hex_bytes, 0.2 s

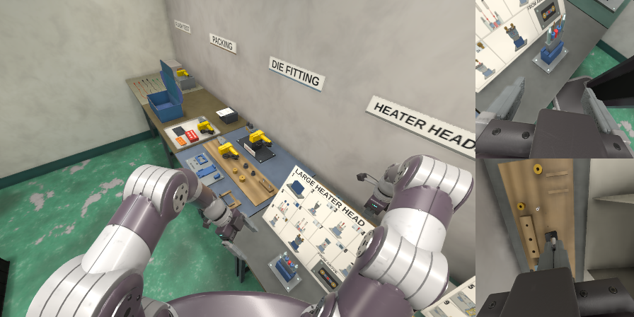R 498 672 399, 2 100 1, -77 2 -64, 5. L 35 673 291, 63 72 -30, -43 0 -90, 94. Base. Camera 824, 0 69 73, 100 0 0

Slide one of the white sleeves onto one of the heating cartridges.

7D68C15C186E7EB81AEF7800800800800800800000800800800
